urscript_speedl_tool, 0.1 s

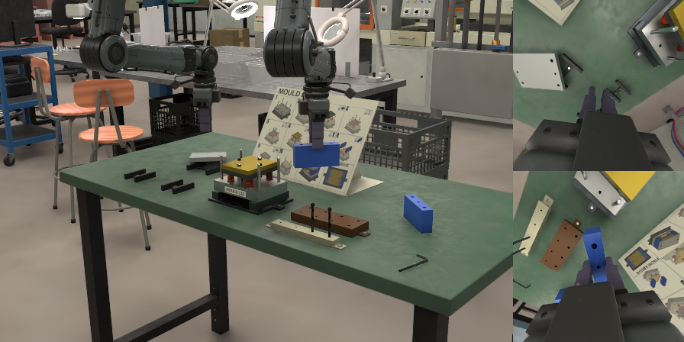R 149 441 1722, 0 100 0, -12 0 99, 28. L -161 452 1978, 0 100 0, -15 0 -99, 14. Base. Camera 622, -1 29 96, 100 2 0

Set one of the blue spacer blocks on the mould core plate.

speedl(in_tool([0.128, 0.035, -0.052, -0.03, 0.02, -0.73]), a=5) # right
rq_move(206) # right
speedl(in_tool([0.000, 0.000, 0.000, 0.00, 0.00, 0.00]), a=5) # left
rq_move(218) # left
set_base([0.000, 0.000, 0.00])
